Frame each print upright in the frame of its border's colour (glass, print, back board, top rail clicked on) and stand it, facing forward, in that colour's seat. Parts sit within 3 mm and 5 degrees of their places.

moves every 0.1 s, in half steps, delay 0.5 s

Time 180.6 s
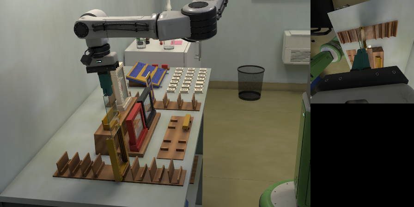C522 R460623579513599497403513518001e530560554

R508554499
R510570498e505530507
R510580498
R512580498
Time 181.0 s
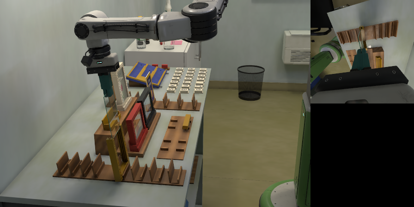C522 R460624579513599497403513518001e530561554

R512580498
R510576498
R508560499
R506540500
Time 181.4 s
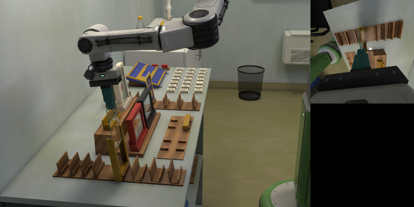C522 R461636578513599497403513518001e531566555

R504522499
R502512499
hold
R501500502
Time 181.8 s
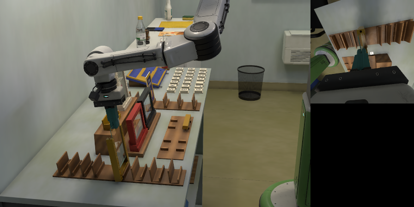C522 R463653578513599497403513518001e533575557

hold
hold
hold
R500500500500500500519
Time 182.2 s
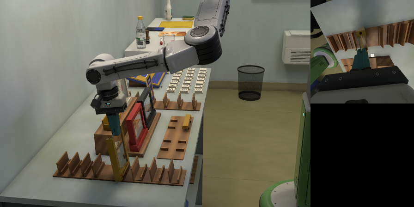C522 R464658578513599497403513518001e533579558

hold
hold
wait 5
R500494500
R498484501
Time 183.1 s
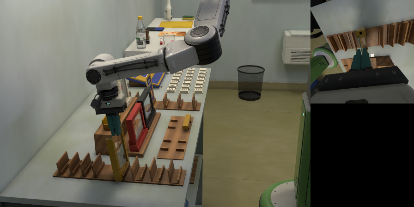C522 R464658578513599497403513518010e533579558

R497470503
R495454508
R497448525e489472493
R502450551e483474496
R508458578
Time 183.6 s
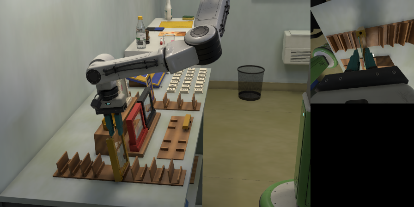C522 R464658578513599497403513518020e533578558

R512466598
R514474610
R516484614501500497500
R517490613
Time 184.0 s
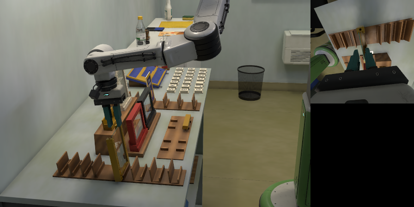C522 R463649580513599497402513518020e532574557

R518492615e445518530
R518494615e441520535
R519496613e437522543
R519498613e436526550
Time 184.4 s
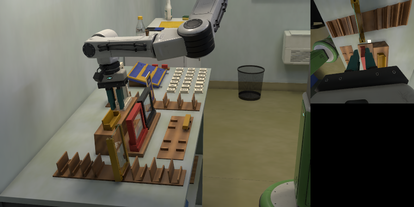C522 R465642600513599497403513518020e527574558

R519498613e432528558
R518500609e435528561
R516498599
R514498587
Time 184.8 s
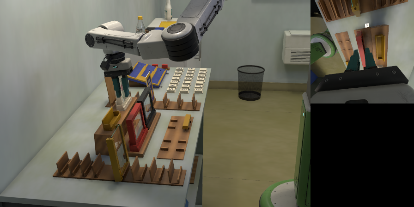C522 R468640624513599497403514518020e515578564

R512500577e446496550
R513502579e441484554
R515500591e441496570
R518500604e445514587
